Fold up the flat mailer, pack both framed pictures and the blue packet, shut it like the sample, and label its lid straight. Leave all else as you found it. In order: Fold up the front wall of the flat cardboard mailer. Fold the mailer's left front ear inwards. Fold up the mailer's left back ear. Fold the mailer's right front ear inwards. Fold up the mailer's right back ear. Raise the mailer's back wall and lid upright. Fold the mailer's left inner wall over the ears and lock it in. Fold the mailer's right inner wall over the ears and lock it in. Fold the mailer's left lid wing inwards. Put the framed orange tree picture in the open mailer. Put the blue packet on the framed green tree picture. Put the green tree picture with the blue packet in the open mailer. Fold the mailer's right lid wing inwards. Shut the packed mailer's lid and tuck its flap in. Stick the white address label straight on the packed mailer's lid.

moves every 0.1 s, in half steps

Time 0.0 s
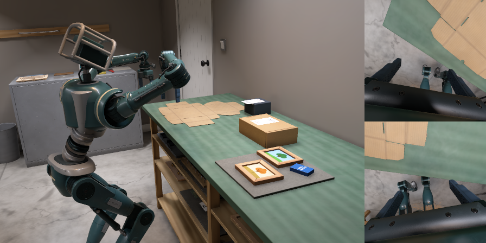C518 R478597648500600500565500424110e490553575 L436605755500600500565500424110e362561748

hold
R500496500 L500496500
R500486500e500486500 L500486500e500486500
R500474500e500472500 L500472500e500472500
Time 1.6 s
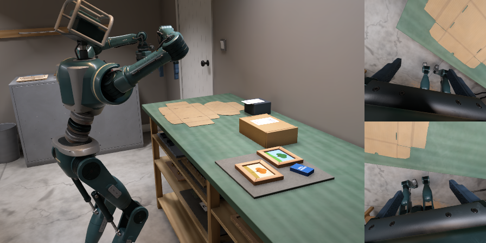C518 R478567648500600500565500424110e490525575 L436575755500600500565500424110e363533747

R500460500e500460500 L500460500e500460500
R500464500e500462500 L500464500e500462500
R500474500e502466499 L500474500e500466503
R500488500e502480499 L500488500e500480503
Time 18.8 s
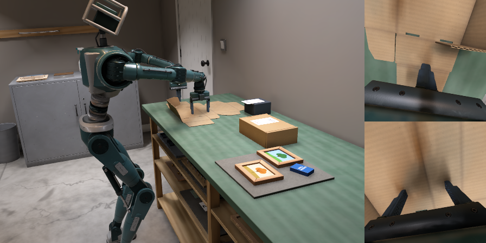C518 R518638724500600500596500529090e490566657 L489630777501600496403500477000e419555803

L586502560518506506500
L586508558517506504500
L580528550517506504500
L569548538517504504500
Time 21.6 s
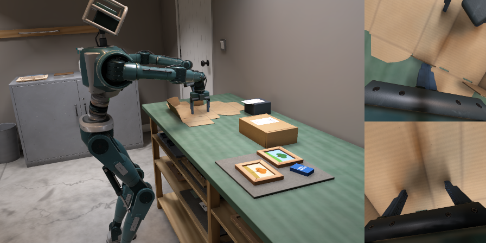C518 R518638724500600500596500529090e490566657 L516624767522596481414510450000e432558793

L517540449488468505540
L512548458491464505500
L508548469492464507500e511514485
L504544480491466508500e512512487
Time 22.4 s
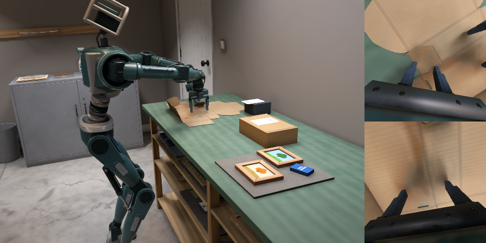C518 R517634723501600502596498529090e493564652 L517630762523596485453498412040e434559791

R447424463509500492460 L435466482502444509540
R437438457508500493500 L454494458502448506500
R433446452508500493500 L487510445503452500500e520486483
R430454449508500493500 L500518439503454497500e535492470
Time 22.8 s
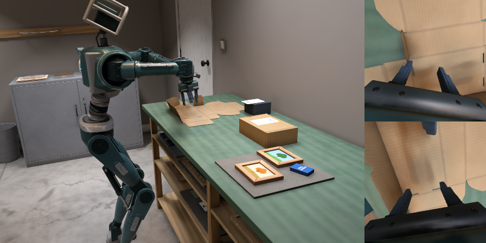C518 R502618713509599510595489529063e497555634 L508626753525597498494499400065e432553793

R427460446508502493500 L503524442502452496500
R424476442508502493500 L504534452500452497500
R424490439509500495500 L504544465500456497500
R424500436509500495500e495496439 L503544482500474497500
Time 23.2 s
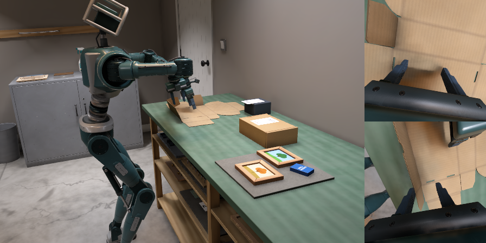C518 R486614700514598517594482527050e497552620 L508634744526596508527500404080e440555785

R424504436508500493500e493496448 L500536494
R424508436508500493500 L500528500500498500500
R430514437508500493500 L499524498
R460542445506500495500 L500526500
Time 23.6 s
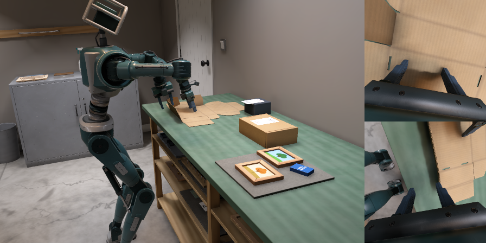C518 R470616686520595523593475526050e495553608 L509637744527596508528500404080e441558784

R493572456506500495500
R522590468508500493500
R539588477507500496510
R562554499e489510475
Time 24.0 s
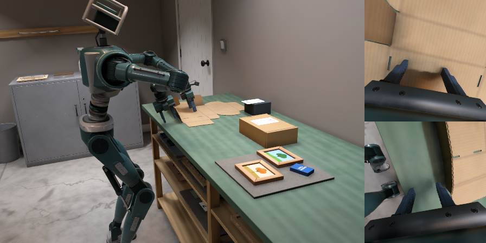C518 R475634680523593528592470524055e490563597 L509637744527596508528500404080e441558784

R578516517498500507523e504476499
R569496531495498515500
R545490537494498524520
R525488547492498528500
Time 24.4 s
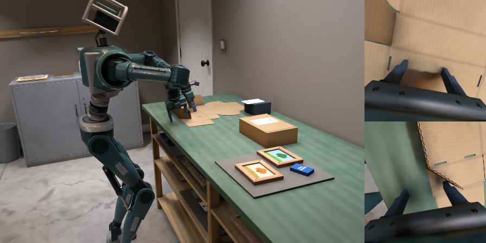C518 R487633686510596524595484526086e492559600 L509637744527596509528500404080e441558784

R511488556492496528500
R497490564494496524500
R488494569496498517460
R492498573497500508460
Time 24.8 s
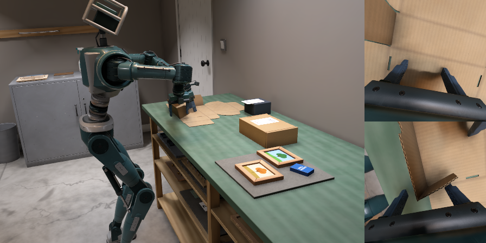C518 R486631700495598520596499529082e496558615 L509637744527596509528500404080e441558784

R500500574500500503460
R502502548500500500460
R502502517500500500460
R504502502500500500460
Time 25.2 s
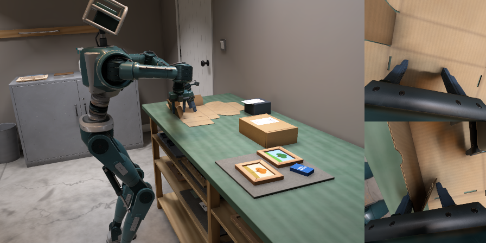C518 R486631709494598519596500528047e497560625 L509637744527596508528500404080e441558784

R504502499501500502460
R503502500501500502490
R503502500500500500490
R503502500500500500490
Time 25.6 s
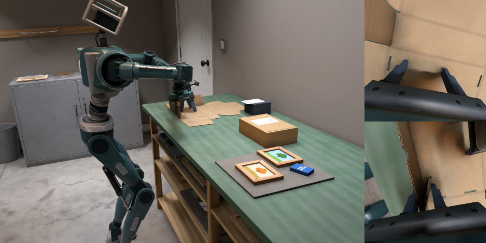C518 R486631709494598520596500528024e497560625 L509637744527596508528500404080e441558784

R503504500500500500490
R503504500500500500490
hold
hold
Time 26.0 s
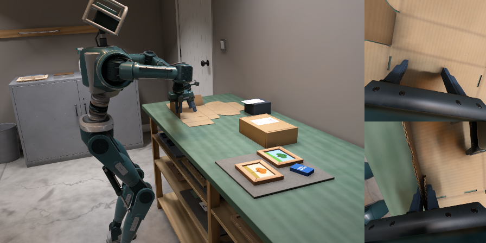C518 R486631708494598520596500529010e497560624 L509637744527596508528500404080e441558784

R504502502500500500497
R504502502500500500520
R504502499
R505500496e500494497
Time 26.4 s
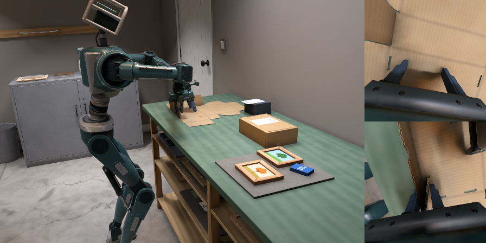C518 R486631708495598520596499528027e497560624 L509637744527596508528500404080e441558784

R506500492e501490492
R511502485
R524504464
R536504443498500501500
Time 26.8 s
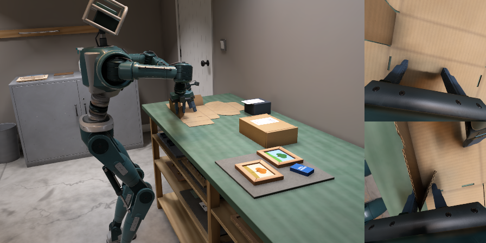C518 R489631703495598520596499529030e497558620 L509637744527596508529500404080e441558784

R547504428492498499500
R561504427486496496470
R582504448483494496500
R596502473483494496500e504486517
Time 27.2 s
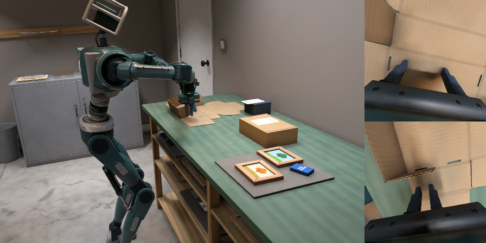C518 R503631690496599511595500532013e496557611 L509637743527596509529500404080e441558784

R602500489482494494500e507486536
R605500494482494494500e508492549
R605502494482494494500
R602504496482496494500
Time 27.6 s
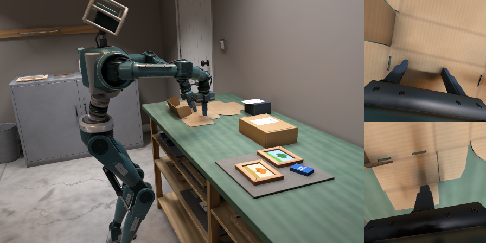C518 R523631688500600499594501535000e497555621 L509637743527596509529500404080e441558784

R592526500482496494500
R579548503485494495500
R551546504490496495500
R522532505
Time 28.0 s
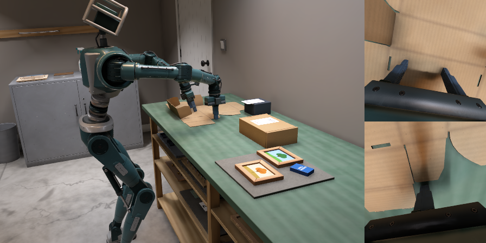C518 R539638688503599488592502538000e496561635 L509637743527596509529500404080e441558784

R508518503
hold
hold
R499508514500498500500
R495504525
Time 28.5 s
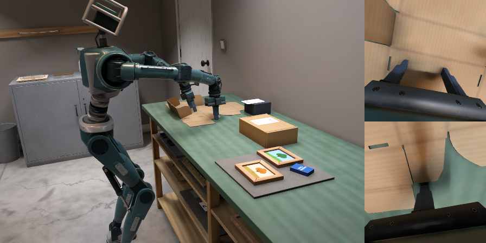C518 R539638688504599488592501539000e496562637 L509637743527596509529500404080e441558784

R492504531
R494504521
R496500520503498497500e498492501
R496498520506498492500e502484490 L497526500
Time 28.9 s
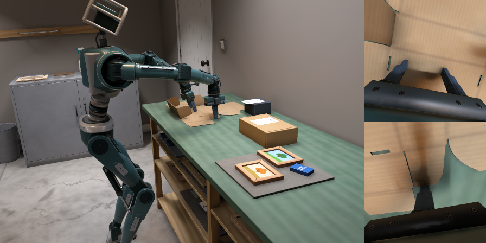C518 R539638691505599487592500539000e496561639 L509637743527596509529501404080e441558784

R494494518510500481500
R495492515513502473500 L497526500
R492488515518510472500
R492484518521518479500
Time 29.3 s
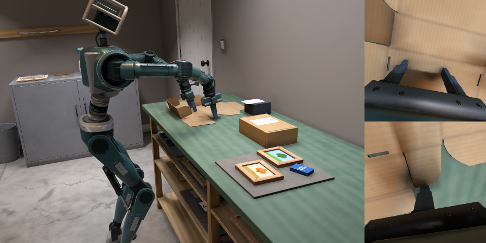C518 R539636691524597493592480535000e497557631 L509637743527596509529500404080e441558784

R490476522525520495500
R487468527528518508500
R484462540530506516500
R482460550531494521500
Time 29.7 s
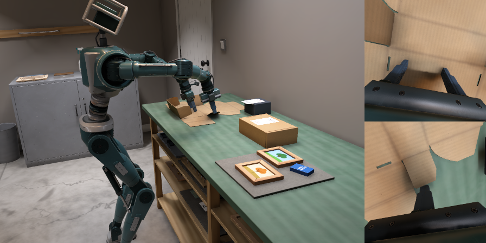C518 R538628694523597506595476519000e497555624 L509637743527596509529500404080e441558784

R478468561530488522500
R481482561526488518500
R487496561520488511500e501512523
R490512562514490507500e500512537
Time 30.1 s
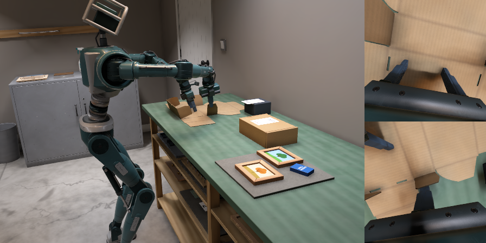C518 R534623707509596526596485524000e497556626 L509637743527596509529500404080e441558784

R490526559507492502500
R489536552503496497540
R491546542502498496540
R492548531500500497540
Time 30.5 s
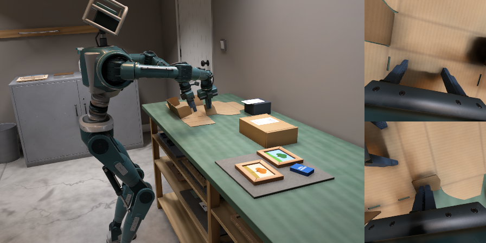C518 R531630718508595530595483527007e496561635 L509637743527596509529500404080e441558784

R496542520500500500540
R499530508500500500540
R505494496492500497540
R506468482480502496540
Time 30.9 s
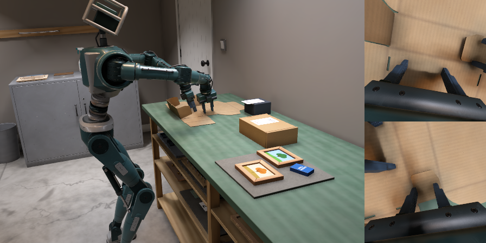C518 R531635720509595529595482527039e496563638 L509637743527596509529500404080e441558784

R515460469479502494540
R520472456479502494540
R524494445476502494539e502474493
R523508446479502494500e502482493
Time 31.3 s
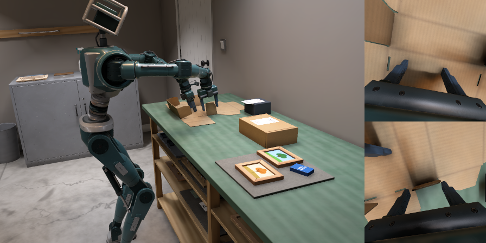C518 R534628710515598511594482529079e497556637 L509637743527596509529500404080e441558784

R514510467487502498500
R506506489
hold
hold
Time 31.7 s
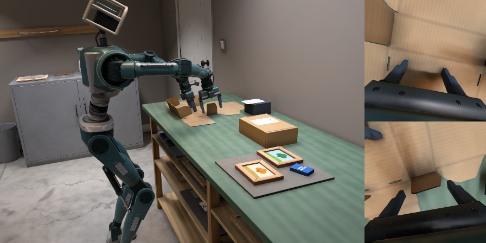C518 R535629706516598505594483529100e497556637 L509637743527596509529500404080e441558784

R501504502500500500500
hold
R498508510
R489518528500498500500
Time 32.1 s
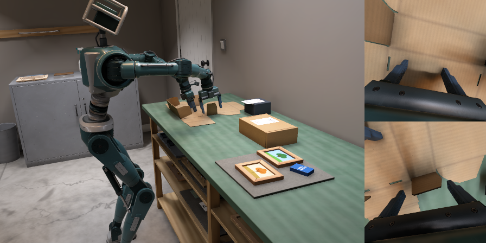C518 R535630707517598505594482529100e497556637 L509637743527596509529500404080e441558784

R479512528498498501500
R472492511498500507500
R465468493495500515510
R453452485492500525500
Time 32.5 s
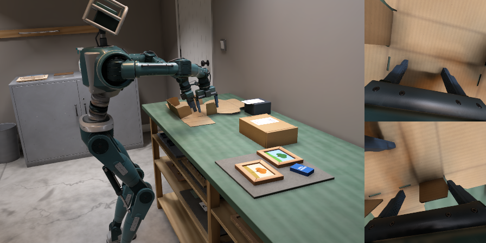C518 R529628709512599504595487530102e496555639 L509637743527596509529500404080e441558784

R439450481490498532500
R435458479489498533500e502478493 Le500514497
R426476479489500533500
R422496477491500529500
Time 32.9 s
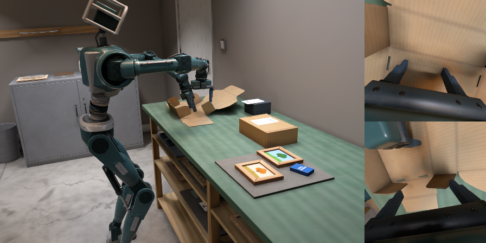C518 R517616706493600498595507530110e497550636 L509637743527596508528500404080e441558784

R428512478491498521500
R441524480
R459530486498500504500
R478536490502500496500
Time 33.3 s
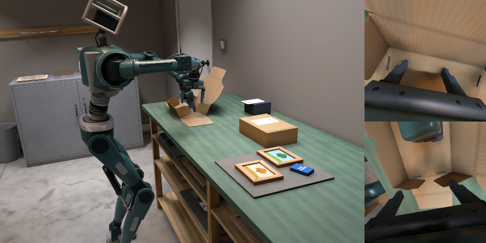C518 R506616702488599496594512531110e497550631 L509637743527596508528500404080e441558784

R495534494503500492500e501502489 Le502510499
R507532499502500496500
R514530501499500498484
R517530501498500501500
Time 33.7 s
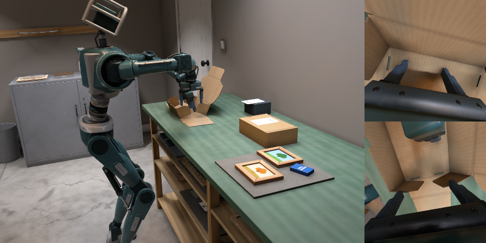C518 R506618702500600500595500531106e497548629 L509637743528596509528500404080e441558784

R514534501498500504471 L496502501
R514534501498500504500 L489460499
R510538499498500504478 L477418498500500503462e484450521
R506544498 L463400500501500507500e478436524
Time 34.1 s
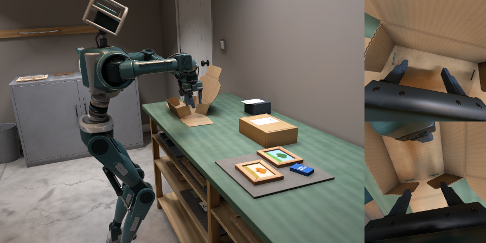C518 R508619703503600501595497530071e497548629 L507631743527596508529500404080e439553786

R502544496 L452414518501498510500e471442528
L450432543502498511500
L455454570502498511500
L461478589500498513500
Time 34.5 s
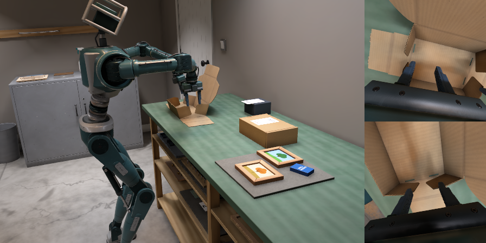C518 R508619703504600502595496530062e497549629 L494612751520598510530504405043e430543794

L467498600500500513500
L470510603502500511500
L471520604502498511500e448506532
L473530600502498511500e456508525
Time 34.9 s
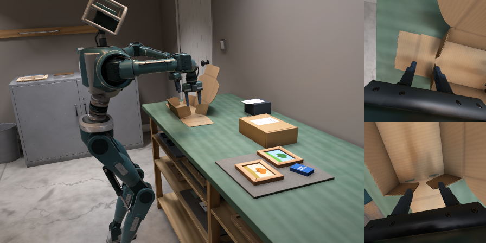C518 R508619703504600502595496530062e497549629 L486612772512599511530507405042e417544803

L474538599502498511500e462512520
L476542597502498511500e466512516
L476542597502498511500
L476544595502500511500
